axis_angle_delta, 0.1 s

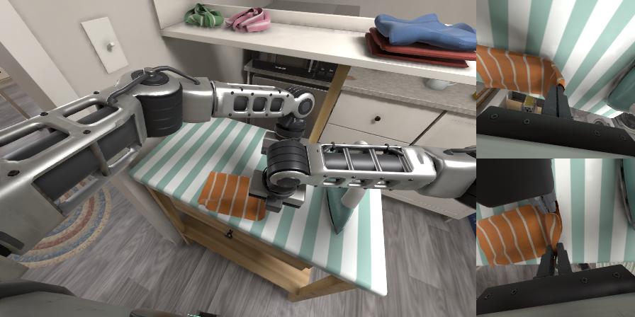R 348 -39 932, 19 -1 -98, -12 -99 -2, 9. L 426 -54 941, -30 4 -95, -15 -99 1, 1. Base. Head 9 49. Camera 118 12 1354, 65 10 -75, 15 -99 0

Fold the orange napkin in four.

right position: 0.2 1.3 1.7; rotation: -0.88 -0.13 0.45 1.1; gripper: 0.5
left position: 0.7 1.4 1.6; rotation: -0.44 -0.07 0.89 2.2; gripper: 0.0
head: 0.0 -0.1
